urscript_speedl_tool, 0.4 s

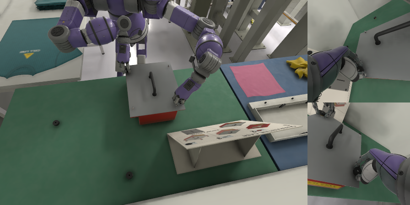R -131 609 607, 0 100 0, -8 0 -100, 14, tips 9 33 123, 28 63 125, 4 61 123, -10 44 55. L 141 609 400, -1 100 0, 78 1 63, 20, tips 23 -27 124, 25 -61 125, 6 -62 125, -10 -43 56. Base. Camera 731, 2 84 54, 100 -2 0

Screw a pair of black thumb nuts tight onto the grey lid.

speedl(in_tool([0.000, 0.000, 0.000, 0.00, 0.00, 0.00]), a=5) # right
rq_move(255) # right
set_thumb([0.000, 0.000, 0.000]) # right
set_index([0.000, 0.000, 0.000]) # right
set_middle([0.000, 0.000, 0.000]) # right
set_ring([0.000, 0.000, 0.000]) # right
speedl(in_tool([0.000, 0.000, 0.000, 0.00, 0.00, -0.18]), a=5) # left
rq_move(173) # left
set_thumb([-0.007, 0.014, 0.000]) # left
set_index([-0.001, -0.020, 0.001]) # left
set_middle([0.000, -0.020, 0.000]) # left
set_ring([0.000, 0.005, 0.010]) # left
set_base([0.000, 0.000, 0.000])
